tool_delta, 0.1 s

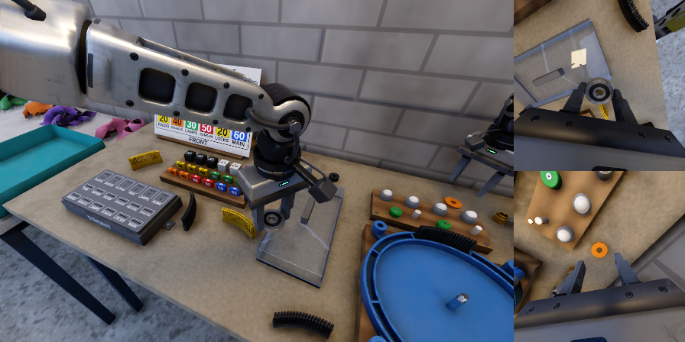R 535 373 412, 0 100 0, -44 0 90, 53. L 29 326 266, 0 100 1, -88 0 -48, 47. Base. Camera 446, 0 63 78, 100 0 0

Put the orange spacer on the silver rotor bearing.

R500500502500499500500 L500500500500500500490 B500500500
